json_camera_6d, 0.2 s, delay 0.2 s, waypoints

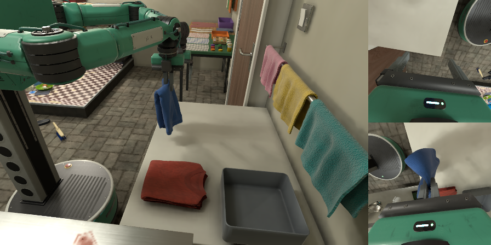R -56 -133 827, 0 84 55, 99 6 -9, 7. L -29 -225 1066, -3 84 55, -99 -8 7, 105. Base. Camera 571, 3 -83 -55
{"right": {"position": [-0.056, -0.133, 0.827], "rotation": [0.104, -0.543, 0.833, 0.995, 0.056, -0.088], "gripper": 0.007}, "left": {"position": [-0.029, -0.225, 1.066], "rotation": [-0.101, 0.543, -0.834, -0.994, -0.079, 0.069], "gripper": 0.105}, "base": [0.000, 0.000, 0.000]}

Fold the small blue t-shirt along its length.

{"right": {"position": [-0.056, -0.133, 0.823], "rotation": [0.184, -0.538, 0.823, 0.983, 0.101, -0.154], "gripper": 0.007}, "left": {"position": [-0.028, -0.225, 1.067], "rotation": [-0.102, 0.545, -0.832, -0.994, -0.090, 0.063], "gripper": 0.105}, "base": [0.000, 0.000, 0.000]}
